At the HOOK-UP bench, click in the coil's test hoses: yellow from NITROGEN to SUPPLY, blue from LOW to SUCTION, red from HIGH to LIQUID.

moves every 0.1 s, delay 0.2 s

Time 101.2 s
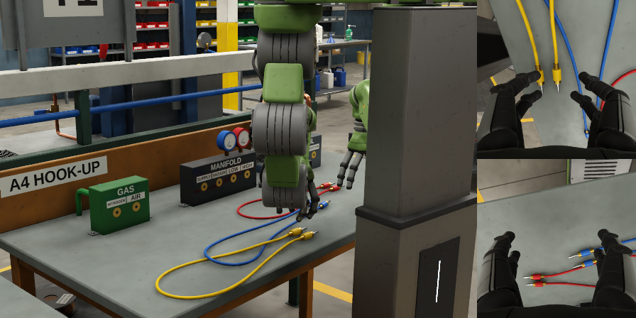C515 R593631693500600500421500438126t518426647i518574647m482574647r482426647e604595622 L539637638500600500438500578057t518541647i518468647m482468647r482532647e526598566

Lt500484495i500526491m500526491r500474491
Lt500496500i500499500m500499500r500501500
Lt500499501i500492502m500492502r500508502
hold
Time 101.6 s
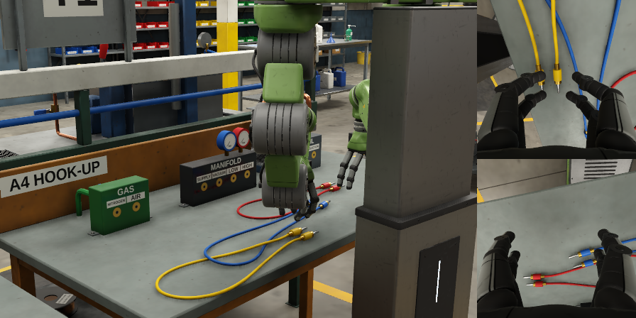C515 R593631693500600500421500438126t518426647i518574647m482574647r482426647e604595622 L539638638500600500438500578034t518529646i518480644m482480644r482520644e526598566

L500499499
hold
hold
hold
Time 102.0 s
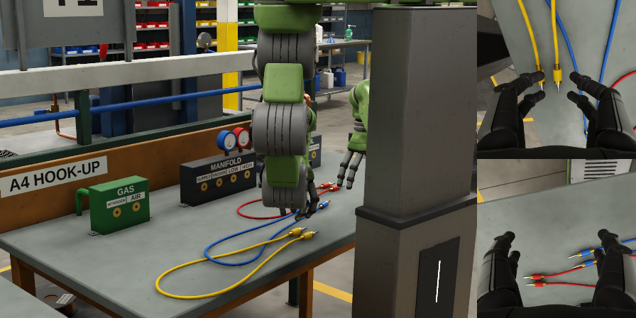C515 R593631693500600500421500438126t518426647i518574647m482574647r482426647e604595622 L539637638500600500438500578040t518528646i518472646m482472646r482527646e526598566

L497513498500496500500t500495500i500505500m500505500r500495500
L495526497500493500500
L495529497500493500500
L497524497t500491497i500513496m500513496r500487496
L499515498t500499500i500501500m500501500r500499500
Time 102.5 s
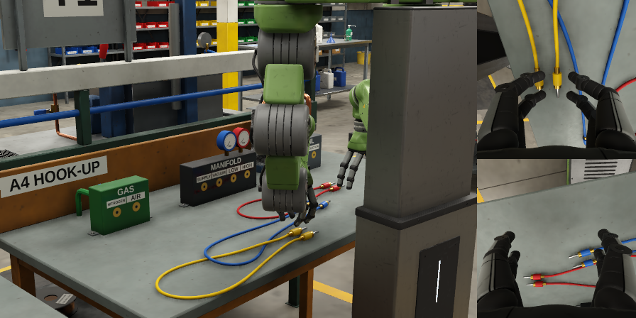C515 R593631693500600500421500438126t518426647i518574647m482574647r482426647e604595622 L538641638500600500435500576035t518525647i518474646m482474646r482526646e526600564

L500505499501499500500
hold
L500499499500500500500
L500500499
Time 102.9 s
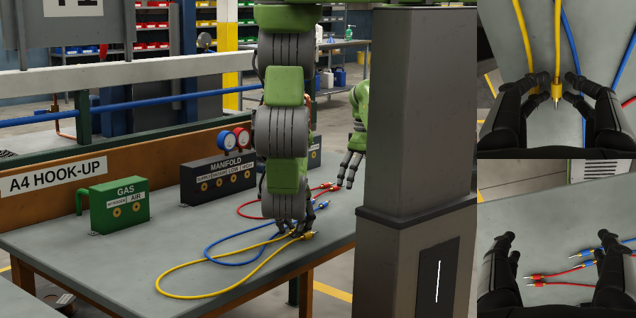C515 R593631693500600500421500438126t518426647i518574647m482574647r482426647e604595622 L537650637500600500431500573025t518521646i518480646m482480646r482520646e526603563

hold
hold
hold
hold
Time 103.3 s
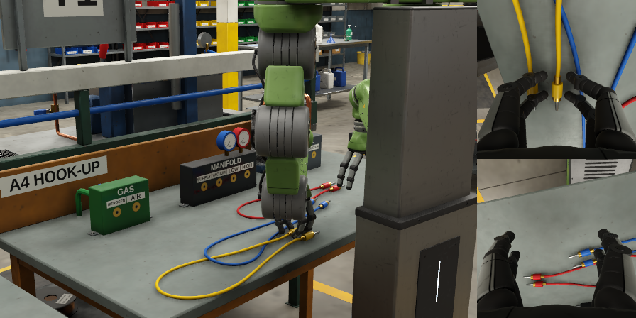C515 R593631693500600500421500438126t518426647i518574647m482574647r482426647e604595622 L537650637500600500431500573028t518522646i518478646m482478646r482522646e526603563

hold
L499502499
L499504499
L499505499
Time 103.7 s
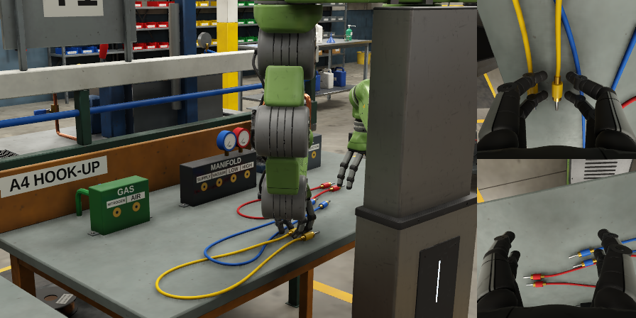C515 R593631693500600500421500438126t518426647i518574647m482574647r482426647e604595622 L537650637500600500431500573028t518522646i518478646m482478646r482522646e526603563

L500504499
L500505499
L500500499m500499501
Lr500501501
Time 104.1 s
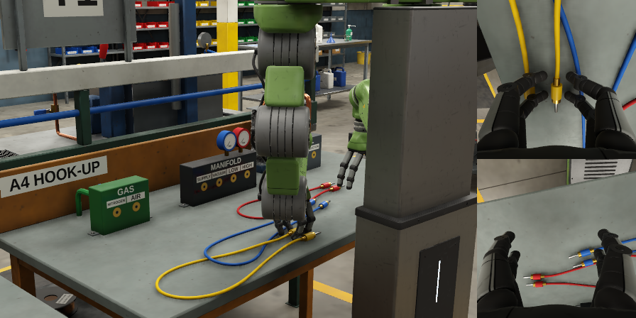C515 R593631693500600500421500438126t518426647i518574647m482574647r482426647e604595622 L537651637500600500431500573028t518522646i518478646m482478646r482522646e526603562

Lm500499501
hold
L500500499m500499500
hold
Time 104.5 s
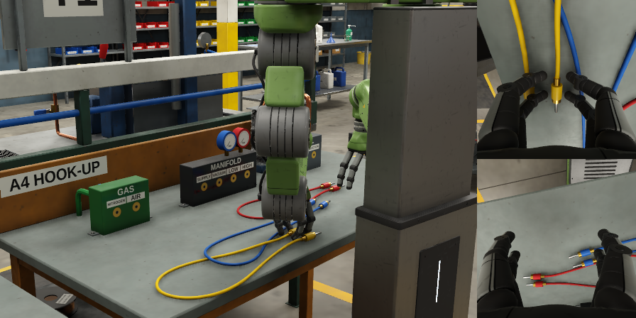C515 R593631693500600500421500438126t518426647i518574647m482574647r482426647e604595622 L537651637500600500431500573029t518522646i518477646m482478647r482522646e526603562

Lr500501500
hold
L501501499
Lt500495500i500504500m500505500r500495500
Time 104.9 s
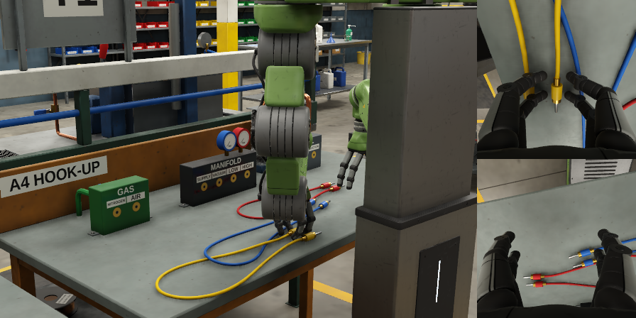C515 R593631693500600500421500438126t518426647i518574647m482574647r482426647e604595622 L537651637500600500431500573029t518522646i518477646m482477647r482522647e526603562

L500501498r500495500
L500502499500501501500t500495500i500504500m500505500
L500502499t500495500i500504500m500505500r500495500
L500501499500500500500t500495500i500504500m500505500r500496500
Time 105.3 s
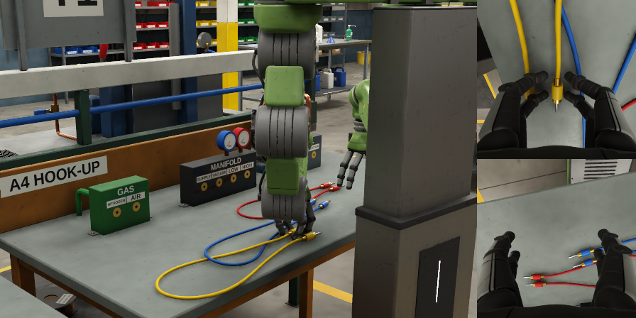C515 R593631693500600500421500438126t518426647i518574647m482574647r482426647e604595622 L537651637500600500431500573023t518519646i518480646m482480647r482519646e526603562

Lt500495500i500504500r500496500
Lt500495500i500504500m500499500r500501500
L499502499t500495500i500504500m500499500
Lt500495500i500504500r500501500
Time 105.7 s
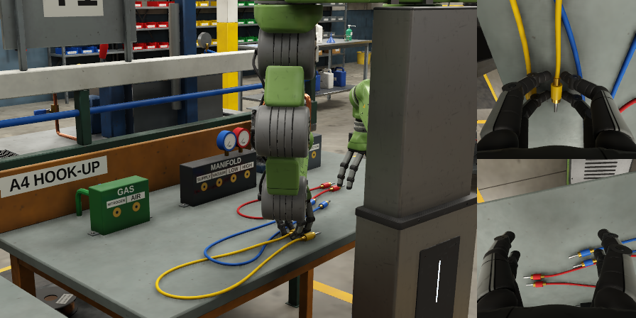C515 R593631693500600500421500438126t518426647i518574647m482574647r482426647e604595622 L537651637500600500432500573013t518513646i518484646m482484647r482516647e526603562

Lt500499500i500501500m500502500r500498500
Lt500485492i500522489m500523490r500477490
Lt500471481i500541472m500543473r500457473
Lt500463471i500550457m500551458r500449458
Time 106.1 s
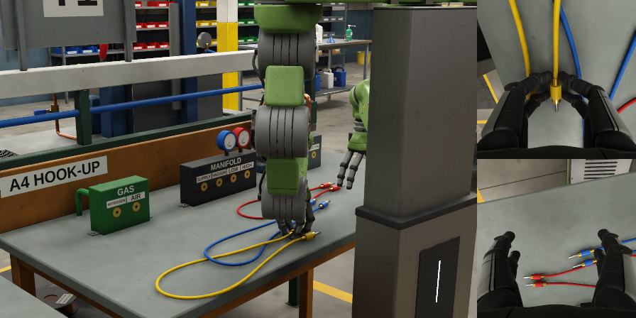C515 R593631693500600500421500438126t518426647i518574647m482574647r482426647e604595622 L537651637500600500432500573008t518509647i518486647m482483647r482517647e526603562

Lt500464472i500549458m500550459r500450459
Lt500465473i500549459m500550460r500451460
hold
hold
L496488499500495500500
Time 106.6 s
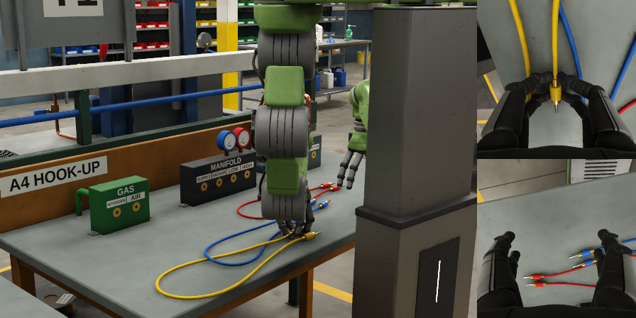C515 R593631693500600500421500438126t518426647i518574647m482574647r482426647e604595622 L537651637500600500432500573003t519507645i518488645m482486645r482513645e526603562

L490475499500490500500
L476466503500483501500
L461465508500478501500
L449476514500476500500e500485517
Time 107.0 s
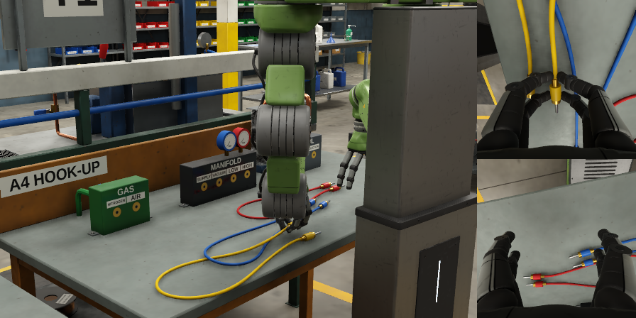C515 R593631693500600500421500438126t518426647i518574647m482574647r482426647e604595622 L535646637500600500427500568003t519507645i518488645m482486645r482513645e526602562

L441488518500476500500
L437496519500476501500
L437498520500475501500
L438498520501475501500
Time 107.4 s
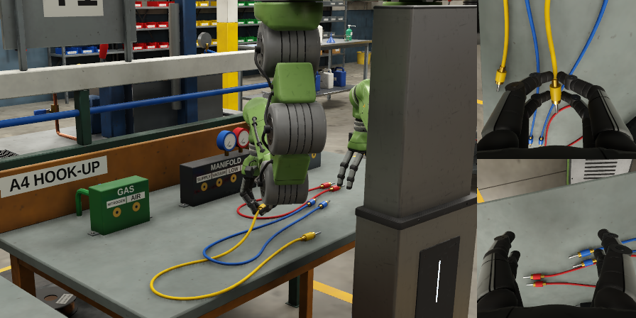C515 R593631693500600500421500438126t518426647i518574647m482574647r482426647e604595622 L512636643500600500407500537003t519507645i518488645m482486645r482513645e526597569

L437497517501475501500
L436497509501475501500
L437496499500475501500
L440497484500476502500
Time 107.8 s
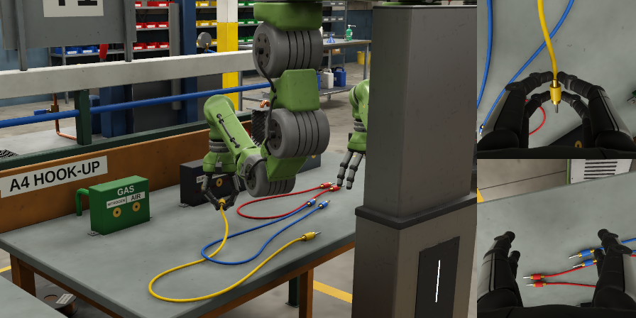C515 R593631693500600500421500438126t518426647i518574647m482574647r482426647e604595622 L486635651500600500400500502003t519507645i518488645m482486645r482513645e519596582

L444497470501476502500
L448497461501475501500
L451497458500475501500
L451498461500476501500
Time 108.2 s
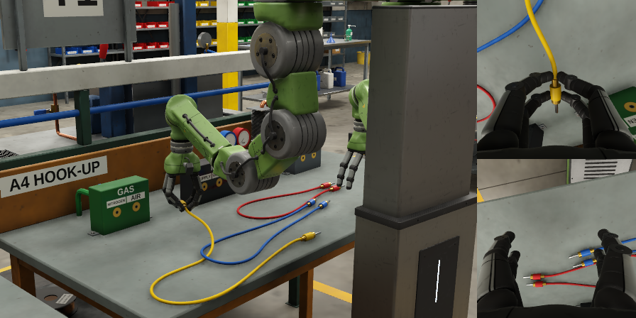C515 R593631693500600500421500438126t518426647i518574647m482574647r482426647e604595622 L462634643500600501406500467003t519507645i518488645m482486645r482513645e510595586

L453500468500478501500
L462503485500483500500
L474504501500488501500
L487503506500494501500
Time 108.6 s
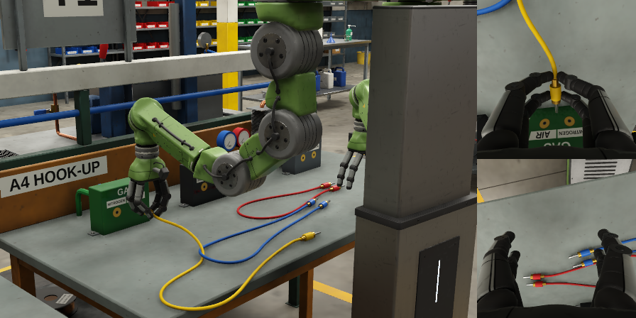C515 R593631693500600500421500438126t518426647i518574647m482574647r482426647e604595622 L444634629499600501420500440003t519507645i518488645m482486645r482513645e502595583

hold
hold
L501498499500500501500
hold
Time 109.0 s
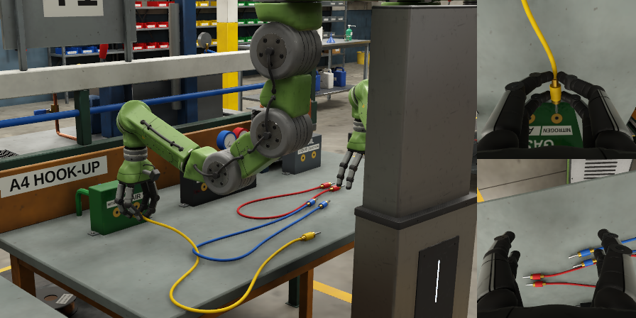C515 R593631693500600500421500438126t518426647i518574647m482574647r482426647e604595622 L436636630499600501427500432003t519507645i518488645m482486645r482513645e497594585

L500500500
L496503505
L492507509
L489508511
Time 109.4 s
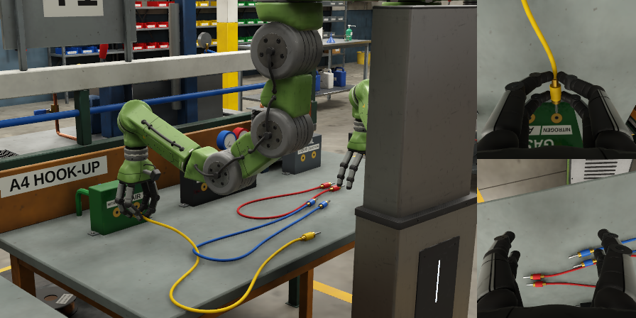C515 R593631693500600500421500438126t518426647i518574647m482574647r482426647e604595622 L436636630499600501427500431003t519507645i518488645m482486645r482513645e497594585

L489507511500500500500
L490504510
L492501508
L493499507500500500500
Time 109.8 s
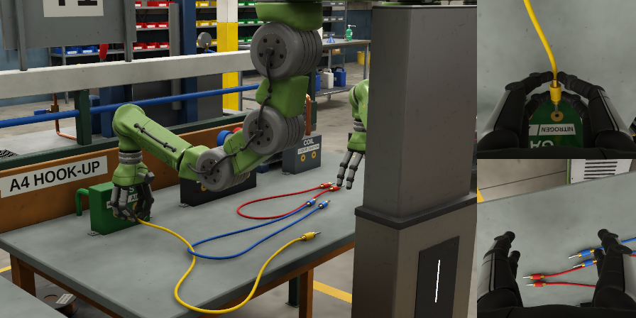C515 R593631693500600500421500438126t518426647i518574647m482574647r482426647e604595622 L431639635499600500427500432003t519507645i518488645m482486645r482513645e493594589

L494499505
L497499503
hold
hold
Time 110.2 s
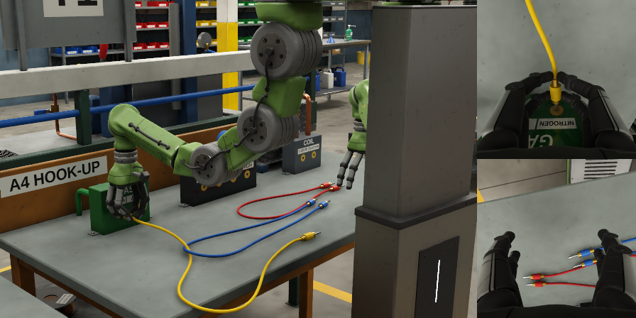C515 R593631693500600500421500438126t518426647i518574647m482574647r482426647e604595622 L428639637499600500427500431003t519507645i518488645m482486645r482513645e490592592

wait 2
L497499502
L494499505
L492498508
L491498509
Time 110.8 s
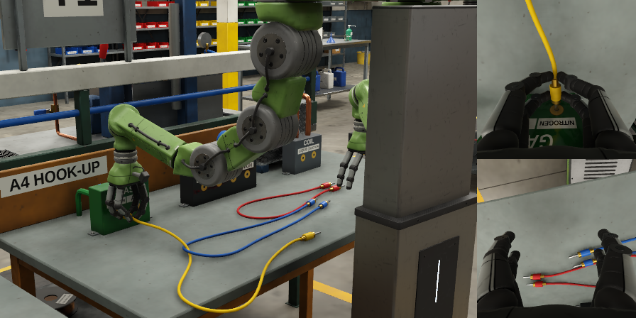C515 R593631693500600500421500438126t518426647i518574647m482574647r482426647e604595622 L428640638499600500427500431003t519507645i518488645m482486645r482513645e489591592

L491498508
L490497509
L490498509
L491498507
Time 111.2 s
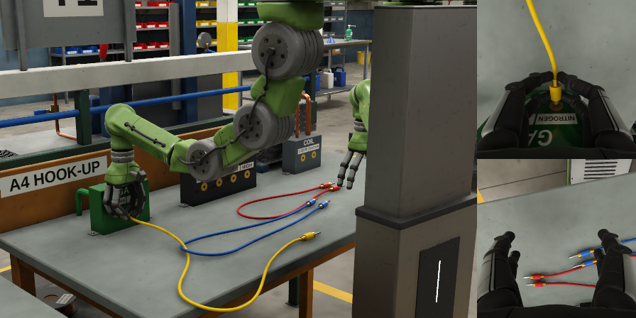C515 R593631693500600500422500438126t518426647i518574647m482574647r482426647e604595622 L426640640500600500427500431003t519507645i518488645m482486645r482513645e486589594

hold
hold
hold
hold
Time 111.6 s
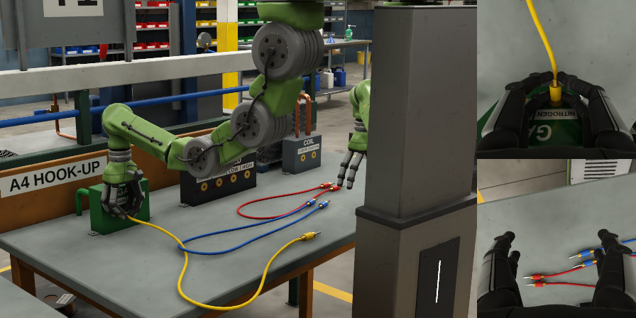C515 R593631693500600500422500438126t518426647i518574647m482574647r482426647e604595622 L424640641500600500427500431003t519507645i518488645m482486645r482513645e485588596

L497498503
L500498500
L501498499
L503498498
hold
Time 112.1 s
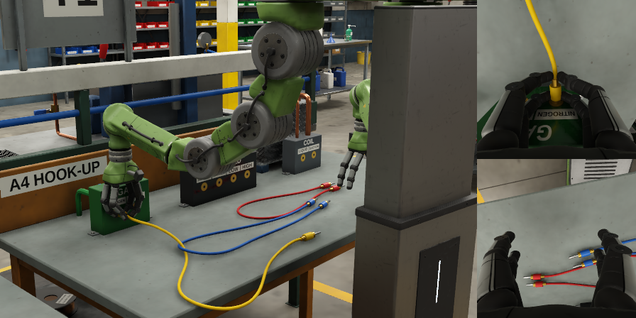C515 R593631693500600500421500438126t518426647i518574647m482574647r482426647e604595622 L424640641500600500427500431003t519507645i518488645m482486645r482513645e485589595

L503498498
hold
hold
L502498499t500466474i500549460m500549461r500452461
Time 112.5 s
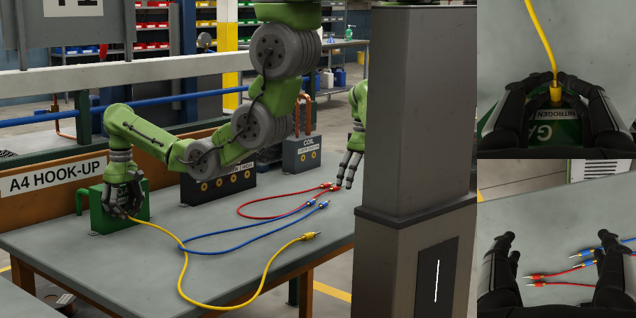C515 R592631693500600500421500438126t518426647i518574647m482574647r482426647e604595622 L424640641499600500427500432003t519507645i518488645m482486645r482513645e486589595

L501498500t500475483i500539474m500540474r500461474
Lt500497496i500513493m500515493r500486493
Lt500513501i500492501m500495501r500507501
L500499499t500515502i500488502m500491501r500509501
L500499499t500516502i500486502m500490501r500509501
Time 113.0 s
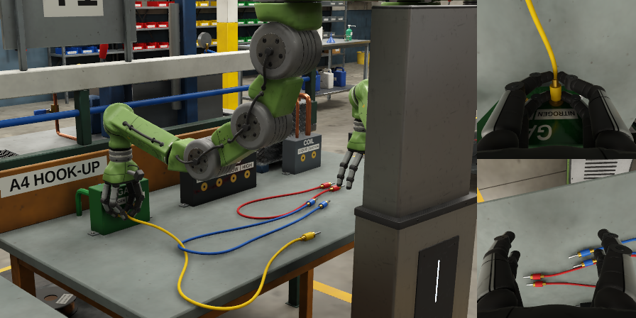C515 R593631693500600500421500438126t518426647i518574647m482574647r482426647e604595622 L424639641499600500427500431004t519508645i518489645m482486646r482514646e486589595

Lt500506501i500492501r500506501
Li500498500m500498500r500502500
L502498499t500498500i500501500m500501500r500499500
L507491495r500499500
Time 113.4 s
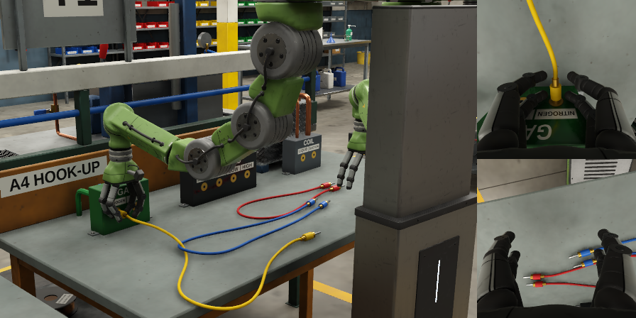C515 R593631693500600500421500438126t518426647i518574647m482574647r482426647e604595622 L424639641499600500427500431031t519524647i518477647m482477647r482522647e486589595

L514482490
L527475489500503500500
L540473494500507500500
L550481506500514500500
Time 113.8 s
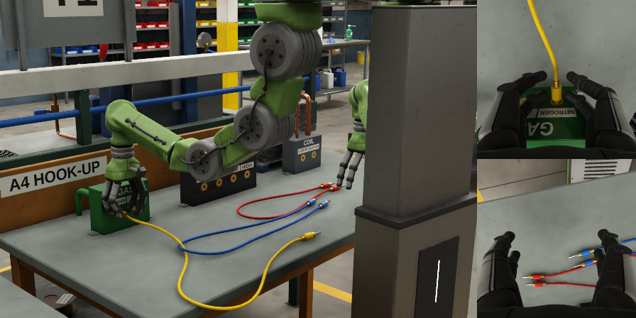C515 R593631693500600500421500438126t518426647i518574647m482574647r482426647e604595622 L427636639499600500427500431030t519523647i518477647m482477647r482523647e488590593

L555492518499519499500
L556499524499522499500
L555500525499523499500
L556501523500523499500
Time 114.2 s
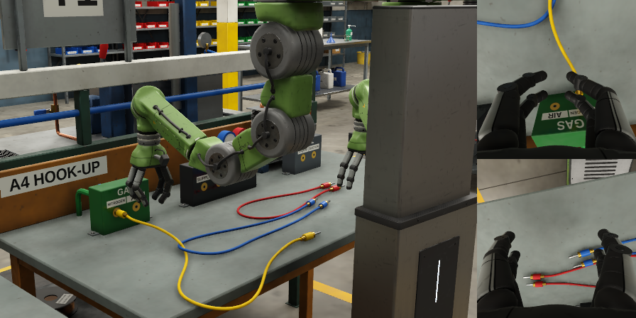C515 R593631693500600500421500438126t518426647i518574647m482574647r482426647e604595622 L446628641499600501416499445030t519523647i518477647m482477647r482523647e499591590

L557501519500523499500
L558500510500523499500
L560500501500523499500
L559501490500522499500
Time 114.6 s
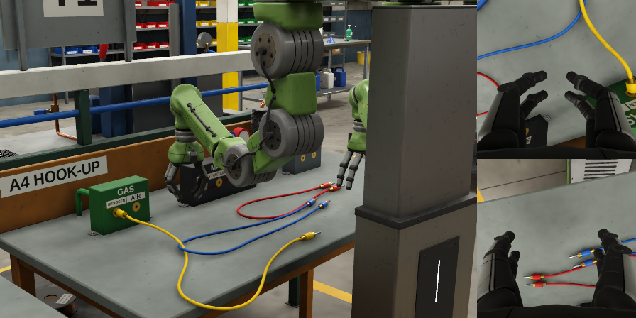C515 R593631693500600500421500438126t518426647i518574647m482574647r482426647e604595622 L469629651499600500403499476030t519523647i518477647m482477647r482523647e510592590

L557501483500522499500
L556500479500522499500
L556500477500523499500
L556501477500523499500
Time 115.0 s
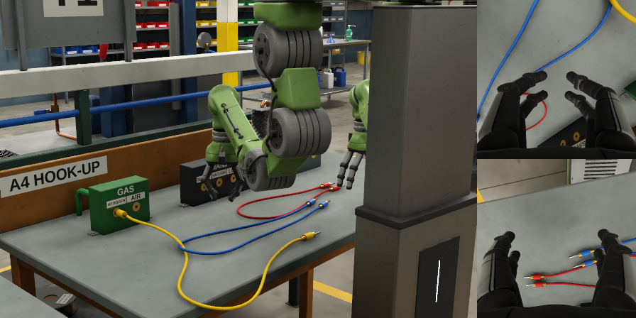C515 R593631693500600500421500438126t518426647i518574647m482574647r482426647e604595622 L494629649499600500400499508030t519523647i518477647m482477647r482523647e520593581

L556501477499522499500
L556502478499522499500
L556505479499522499500
L554511482500522499500
